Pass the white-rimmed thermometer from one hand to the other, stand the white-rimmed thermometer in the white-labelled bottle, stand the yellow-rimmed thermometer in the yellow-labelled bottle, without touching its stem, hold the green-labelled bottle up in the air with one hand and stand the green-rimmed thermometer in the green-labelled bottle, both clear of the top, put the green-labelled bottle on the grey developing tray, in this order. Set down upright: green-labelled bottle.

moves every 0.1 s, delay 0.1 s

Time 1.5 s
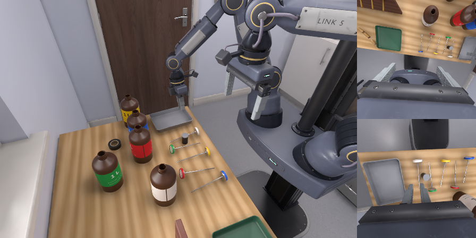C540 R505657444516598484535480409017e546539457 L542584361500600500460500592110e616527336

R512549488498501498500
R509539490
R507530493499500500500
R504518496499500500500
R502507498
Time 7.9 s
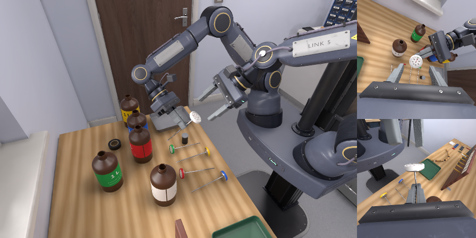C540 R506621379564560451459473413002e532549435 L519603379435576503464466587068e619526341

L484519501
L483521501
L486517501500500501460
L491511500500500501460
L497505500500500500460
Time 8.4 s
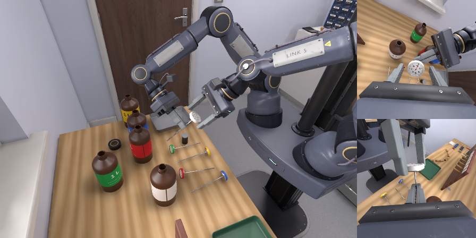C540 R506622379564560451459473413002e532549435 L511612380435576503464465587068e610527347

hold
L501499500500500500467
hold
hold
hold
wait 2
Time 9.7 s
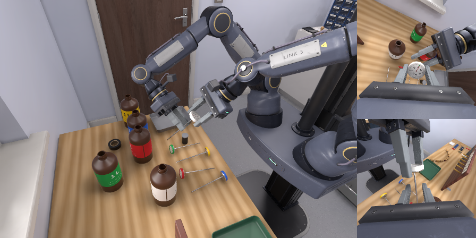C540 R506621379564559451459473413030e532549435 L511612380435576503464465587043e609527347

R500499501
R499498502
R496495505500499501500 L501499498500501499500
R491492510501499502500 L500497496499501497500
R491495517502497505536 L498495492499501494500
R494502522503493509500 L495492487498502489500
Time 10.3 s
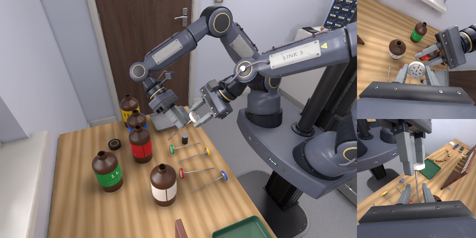C540 R503619382563561452461473412030e532549436 L511612379437578503464467587043e608528344

R503513523503491511500 L490489482497504485500
R513524523504490513500 L484487478497505483500
R520533523505490513500 L478486477498504483500
R525538521505490514500 L474485475498504483500
R527539518504490513500 L472486475497504483500
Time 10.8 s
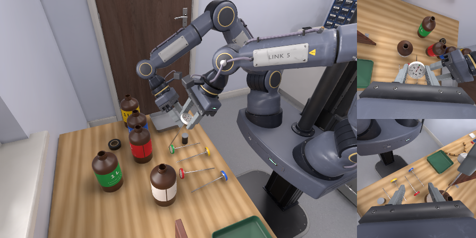C540 R509634396553578469485473405066e538544439 L500605367465594503463483591043e593535338

R527537516504490512500 L472488477497504484500
R526538515504491512500 L473490480497504485500
R525538514504491512500e508495494 L477495483497504487500
R525538513504490513500 L482499487497503489500
R524537512504490513500 L489504492497502492500
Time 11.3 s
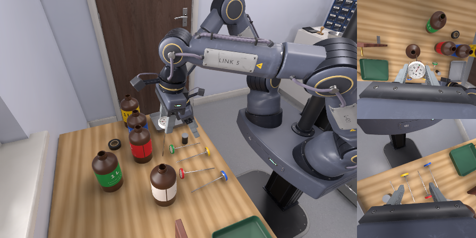C540 R521652403541589481505477403066e543540438 L488601357490599501467496594043e569554344

R523537512505490514500 L495506496498501495500
R519535510505491513500 L499505498
R516531508504492512500 L501502498
R511524505502494508500
R507516502501497505500
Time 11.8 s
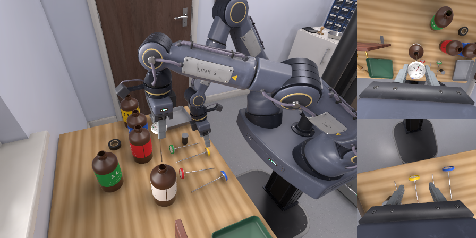C540 R531672408521598494527488404066e542542431 L485604356496600499468500595043e564559346

R503509501
R502504501
R501501500
hold
hold
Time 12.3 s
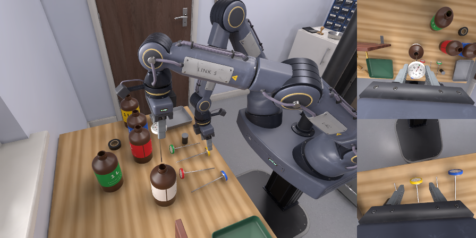C540 R532675409519598494527489404066e540543429 L485604356496600499468500595043e564559346

R501500500 L502500500
R501503500500499500500 L502504500
R502508500 L502511499
R503518499 L501523499
R505526498 L501533499
R505528499 L501539500
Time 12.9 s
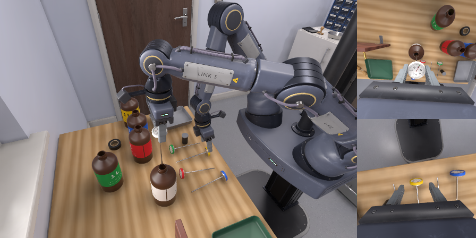C540 R533681409519598494528489405066e535549426 L485611356496600499468500595043e565558344

R504524499500499500461 L501541500
R503515499 L502540500
R502507499 L502539500
R501502500 L501539500
L501539500
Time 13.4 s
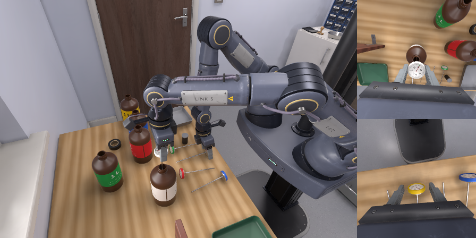C540 R534690408520598495529489405059e530555423 L485633356496600499468500595043e563561342

L501534500
L501524500500500500525
L501514500
L501506499
hold
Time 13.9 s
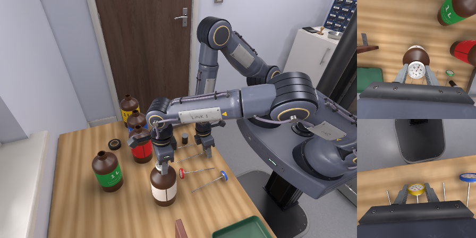C540 R534690408520598495529489405043e530555423 L485647356497600499468500595043e561565341

hold
R501500500
hold
hold
hold
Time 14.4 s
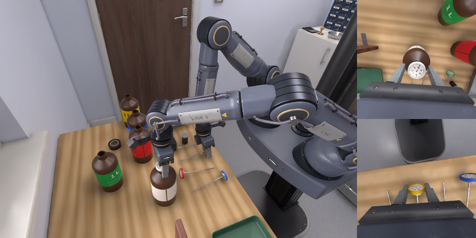C540 R534690408520598495529489405043e530555423 L485647355497600499468500595068e561565341

R501497500
R501493500500501500500
R499483501499502499500
R496473502497504497500
R492464504494508495500
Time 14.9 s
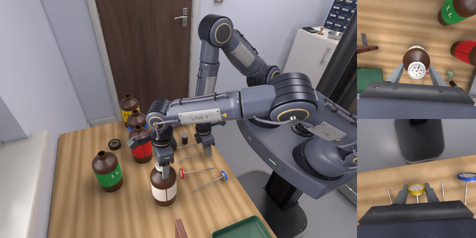C540 R533685408520598493527487404043e533550429 L485647355497600499468500595068e561565341

R489460506492511493500
R485457507490513491500 L501498500
R484458507490514491500 L502494500
R482460508490514491500 L502485501
R480460509490514491500 L504476503501499501495
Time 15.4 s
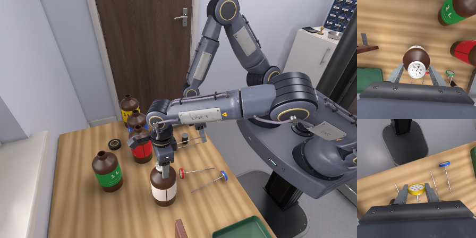C540 R525662412530590470500469405043e542541451 L486644356497600499468500595068e562564341

R477460510490514491500 L508471509502499503500
R477461510490514491500 L513472518503498504500
R475462512490514490500 L517482530503498504500
R472463513490514490500 L519496539503498504500
R470465513490514491500 L517511544503498503500e505493510
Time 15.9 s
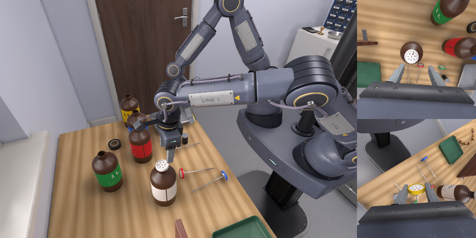C540 R511641419534577446470455416043e546540461 L492634368490599503465494594063e569553344

R470466513490514491500 L512520544503499502500
R468467514489514491500 L508527543502499502500
R468469515489514491500 L505531541
R467470516490514491500 L503534539501500501500
R465470517490514491500 L501536538502499502500
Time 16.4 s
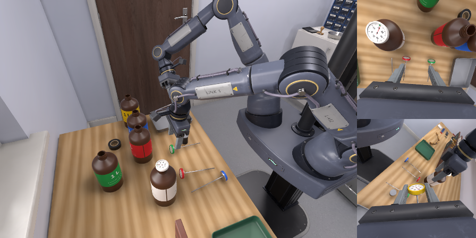C540 R496625426529562427445448434043e542544465 L495647389487599505464490593063e566557354

R465473516490514491500 L499536536
R465474517490514491500 L498537536
R465476517490514491500 L497537532501500502500
R465477517489514491500 L497535528
R466479517489514491500 L498527520501500501500
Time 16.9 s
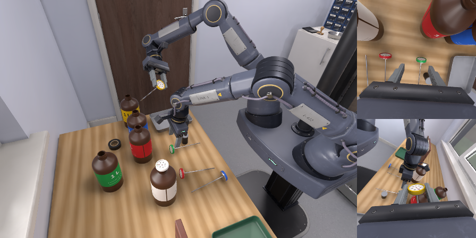C540 R475610436516541410421451463043e534553470 L494669409485599507463488592063e559570368

R466480518490515491500 L499519512
R467482517490515491500 L500510504
R468484517490514491500 L501504501
R469486518490514491500
R470487517490514492500
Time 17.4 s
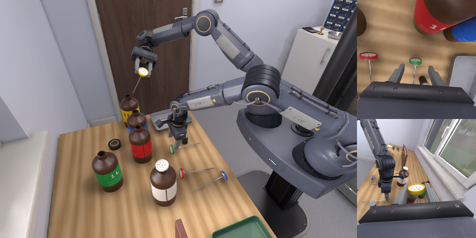C540 R458602445500525403409460490043e528564476 L493675412485598508463487592063e557575371

R472489517489515491500
R473491517489515491500 L501499499
R475493517490515491500
R477494516490514491500
R480496515490514492500
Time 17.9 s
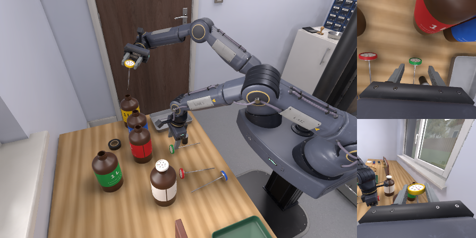C540 R442597456475507404405479524043e526571481 L493675412484598508463487592063e557575371

R482498514490514492500
R485500514491514492500e501499502
R487502513492513492500
R491504508494509494500
R495507505496506497500
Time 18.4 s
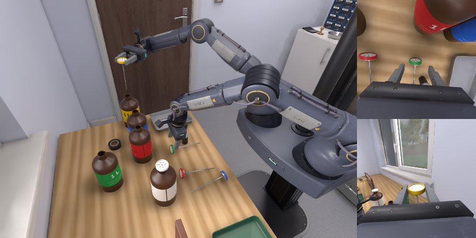C540 R434598463454497411411498546043e527571483 L493675412484598508463487592063e557575371

R499506502
R501503500
hold
hold
hold
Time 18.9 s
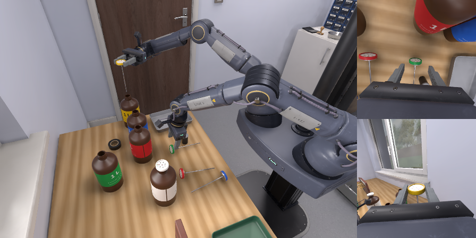C540 R433601463452496412412499548043e527571483 L493675412484598508463487592063e557575371

hold
R502498499500500499500
hold
R502498499500500500500
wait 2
R502503499 L501503500
R502510499 L500508500
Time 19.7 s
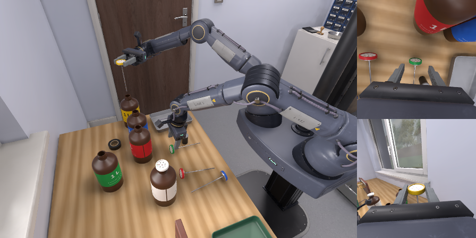C540 R433601463452497412412500548043e527571483 L493676412484598508463487592063e557575371

R501522499 L499518500501499501500
R500532500 L498526500
R501539500 L498528500
R501540499 L499523501500500500464
R502541499 L500514501
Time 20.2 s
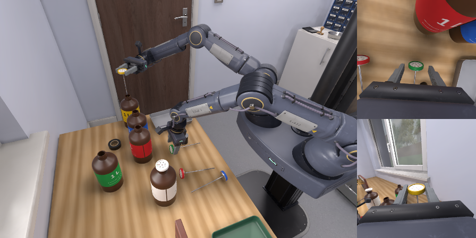C540 R433618463452496412412500548043e523581485 L491688413484598508462486592063e554584373

R502541499 L500507500
R502540499 L500502499
R501538499
R501532500
R502523500500500500525
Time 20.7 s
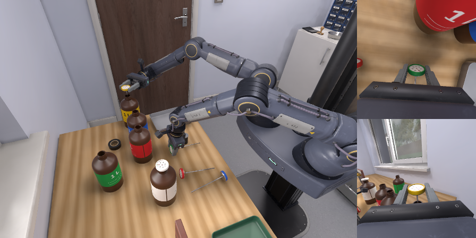C540 R433638463452497412412500548043e520596487 L491690413484598508462486592043e554585373

R502513499
R501505499
hold
hold
hold
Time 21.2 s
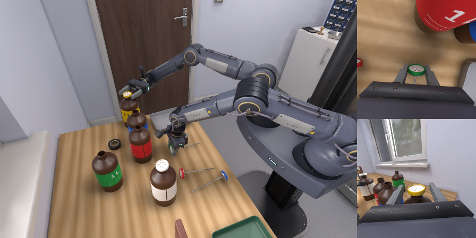C540 R433643463452497412412500548068e519600487 L491690413484598508462486592043e554585373

hold
hold
R502497501e498501496
R503494502e499499499
R505487505501500500500e502492503
R508480508502499500540e504485503
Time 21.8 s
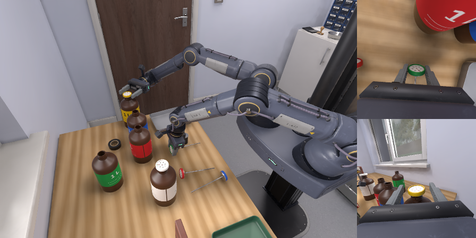C540 R433641464452497412412500548068e520597487 L491690413484598508462486592043e554585373

R509476503505497498540
R509475492509496497540
R508480476512494496540
R507486463513493495540
R504493454512494495526
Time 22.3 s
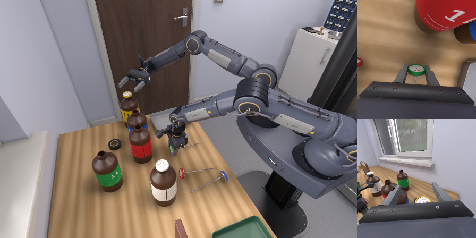C540 R437631457460514410409498540098e521581481 L491690413484598508462486592043e554585373

R503497450511495496500
R502501448510495496500
R500503446509495496500
R498505446508496497500e494491469
R498507447507497498500e493495469
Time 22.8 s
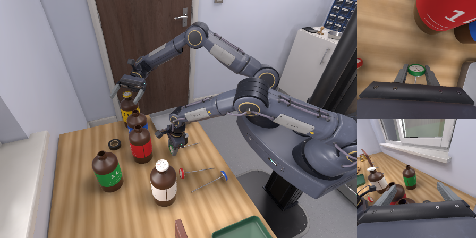C540 R437632426470534411405498531110e520571466 L491690413484598508462486592043e554585373

R497508447507497498500
R496508449506497498500
R495508447505497498500
R496509448505498498500
R495509449505498498500
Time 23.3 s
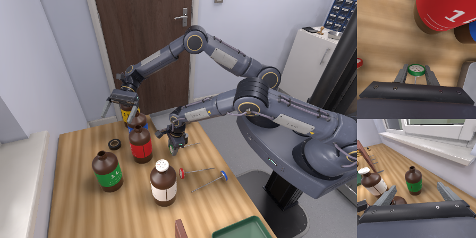C540 R434637402475543413404499527110e516571451 L491690413484598508462486592043e554585373

R494510449505498498500
R494512452504498499500
R495512456503499499500
R497511468502500499500
R498509479502500500500
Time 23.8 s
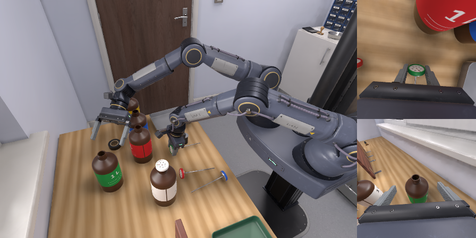C540 R431644377479550416403500524110e513579437 L491690413484598508462486592043e554585373

R499506490
hold
hold
R502499500
hold
hold
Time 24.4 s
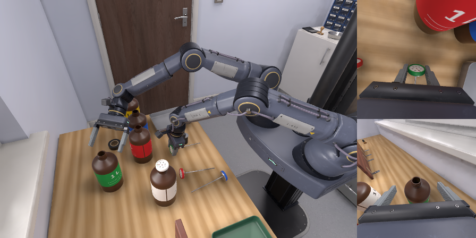C540 R430646376479550416403499524110e513581435 L491690413484598508462486592043e554585373

hold
hold
R501499500
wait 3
R501502498
R501507496
R500515492
R499522489
R498526487
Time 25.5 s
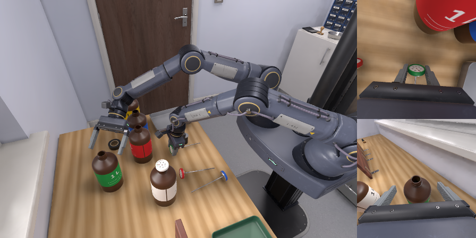C540 R430651373479550416403499524110e511586434 L491690413484598508462486592043e554585373

R498527487
R499524488
R499519490500500500467
R500511493
R501506496
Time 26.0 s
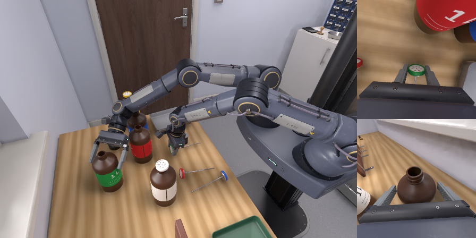C540 R428664367480550416403500523110e509598431 L491690413484598508462486592043e554585373

hold
hold
hold
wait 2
R502496500 L501497500
R502492501 L501492500
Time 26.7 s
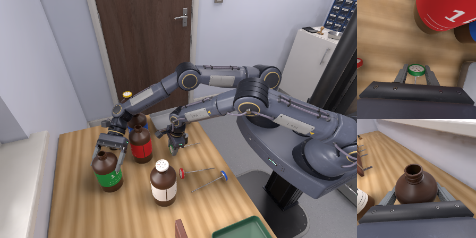C540 R428664367479550416403500524093e509598430 L491690413484598508462486592043e554585373

R501479503e502488497 L502480500501502502500
R502467507500499500500 L503467500502504505500
R502455513 L505456500503507508500
R503451519500499500500 L506449501504510510500
R503447522500498500500 L507445501505512512500
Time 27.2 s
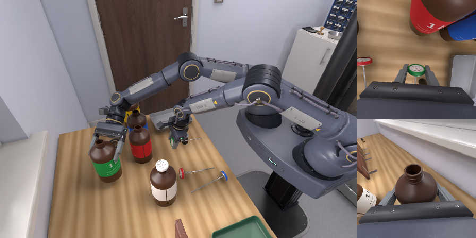C540 R428646373480550416403500523093e512585433 L493672413474596515474479594043e560569368

R503447522500498500500 L507444501506512513500
R503448524 L507444501506512513500e521464470
R504449525500498500500 L508443501506512513500e522468468
R505450528 L509443500506512514500e523472468
R507451530500498500500 L509442501506512514500
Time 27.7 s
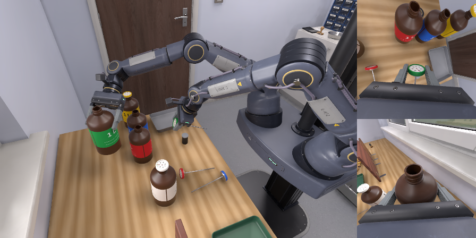C540 R430617388483550415402500519093e516571440 L497639414455583534505464593043e572549353

R510452532499497500500 L509441501506512513500
R513457533500497500500 L510443501506512513500
R520463535500497500500 L510443501506513513500
R528471535500496500500 L510443501506512513500
R537480533500496500500 L511441501506512514500
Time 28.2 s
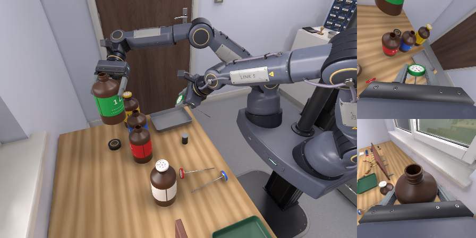C540 R438599405488550414401500515093e523559450 L501611414447568551532460586043e585541335

R545491527500496500500e528468513 L512444502506512513500
R551499520500496500500 L512444501506513513500
R555504514500496500500 L511443500506513514500
R557506507500497500500 L511444500506512514500
R559506503500497500500 L512443501507512514500
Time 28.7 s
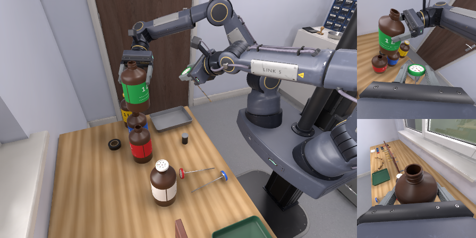C540 R464598415492549413400500509093e542542457 L506581415447548569560464572043e592543318

R558506499501497500500 L513446501507513513500
R559505497 L513447500506513514500
R559503495501498500500 L513448500506512514500e489521479
R558500493 L513451501507512513500e485523483
R558499491500498500500 L512454500507513513500
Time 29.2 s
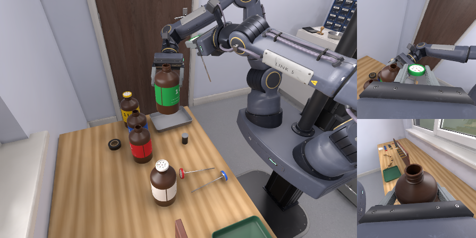C540 R495600413495550414400499506093e566531465 L513554416455527585582474552043e589552307

R556498491 L512457501506513514500
R552497491 L512461500506512514500
R544497493500499499500 L511467500506512513500
R530497495 L509476499506512513500
R514498497500499500500 L507487499506511512500
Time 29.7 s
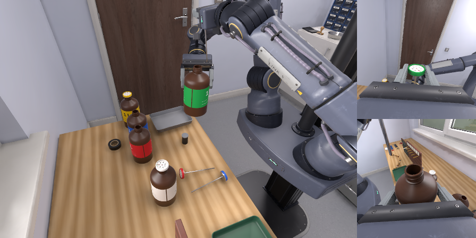C540 R519599409496550413400500504093e587530473 L518534415473507596596494528043e579564304

R506499498 L505496499505508509500
L504502499503505505500
L504504500
L502503500
hold
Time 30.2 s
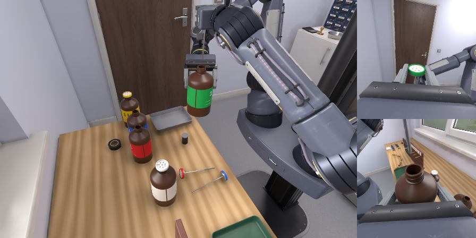C540 R520599409497550413400500504093e588530474 L519535415479502598598499521043e574572303

hold
L502500500
hold
L502500500
L502504500
L502510500
L501522499
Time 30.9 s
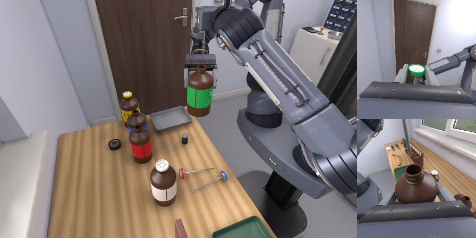C540 R520599409497550413400500504093e588530474 L519537415479502598598499521043e574573303

L501533499
L501540499
L502541500
L502541500
L501540500499500501500
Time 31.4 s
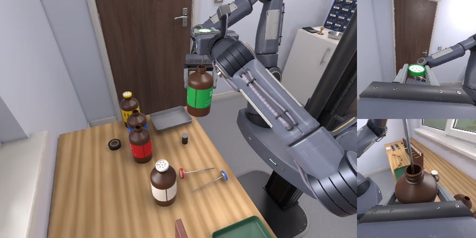C540 R520599409497550413400500504093e588530474 L519556415479501598598499521043e573585297

L501541500
L501539500
L501532500
L502525500500500500525
L502514499
